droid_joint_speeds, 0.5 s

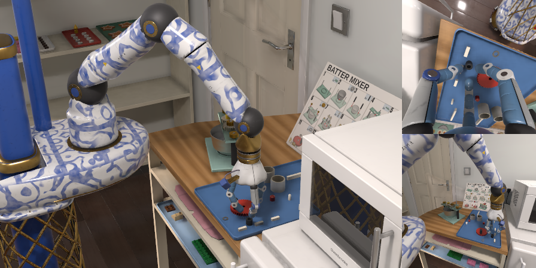R joints 55 45 4 96 -5 39 -129, 359 -396 855, -1 -1 -100, 17 98 -1, 28, tips 0 -22 147, 19 11 147, -18 11 147. Torso joints 563. Base. Camera -266 -1564 1753, 35 82 -45, 91 -41 -4

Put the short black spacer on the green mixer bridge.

[0.00, 0.10, 0.00, -0.02, -0.01, -0.09, 0.01, 0.80, 0.000, 0.000, 0.000, 0.000, 0.000, 0.000, 0.000, 0.000, 0.000, 0.000, 0.000, 0.000, 0.000]
